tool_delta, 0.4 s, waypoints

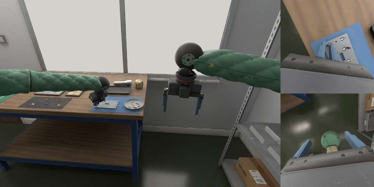R 158 321 463, 0 100 0, 98 0 -19, 110. L -302 520 824, -38 86 33, 66 0 76, 13. Camera 551, 0 47 88, 100 0 0

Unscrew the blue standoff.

R500500500500500500500 L500497500453500580500
